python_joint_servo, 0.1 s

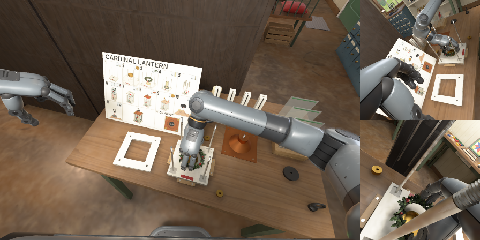R joints 47 39 -61 103 97 -90 -89, 399 -43 907, 0 0 -100, -92 40 0, 78, tips 17 0 124, 28 93 125, 6 96 124, -14 42 57. L joints -7 58 37 135 103 -99 -23, 385 330 1168, 0 -1 -100, -50 86 -1, 64, tips 17 -6 124, 27 -87 125, 6 -87 125, -13 -40 67. Torso joints 750. Base. Head 1 53. Camera 125 1 1496, 60 1 -80, 2 -100 0
right.servo_j([0.824, 0.678, -1.070, 1.802, 1.688, -1.571, -1.558])
right.gripper.move(0.078)
right.move_thumb(0.017, 0.000, 0.124)
right.move_index(0.028, 0.093, 0.125)
right.move_middle(0.006, 0.096, 0.124)
right.move_ring(-0.014, 0.042, 0.057)
left.servo_j([-0.116, 1.006, 0.643, 2.350, 1.791, -1.723, -0.409])
left.gripper.move(0.064)
left.move_thumb(0.017, -0.006, 0.124)
left.move_index(0.027, -0.087, 0.125)
left.move_middle(0.006, -0.087, 0.125)
left.move_ring(-0.013, -0.040, 0.067)
torso.move(0.750)
base.move(0.000, 0.000, 0.000)
head.move(0.016, 0.921)

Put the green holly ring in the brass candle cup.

right.servo_j([0.818, 0.677, -1.075, 1.801, 1.678, -1.561, -1.561])
right.gripper.move(0.063)
right.move_thumb(0.018, 0.021, 0.124)
right.move_index(0.027, 0.082, 0.126)
right.move_middle(0.006, 0.086, 0.124)
right.move_ring(-0.013, 0.042, 0.057)
left.servo_j([-0.118, 1.005, 0.645, 2.350, 1.792, -1.724, -0.410])
left.move_thumb(0.017, -0.007, 0.124)
left.move_ring(-0.013, -0.041, 0.066)
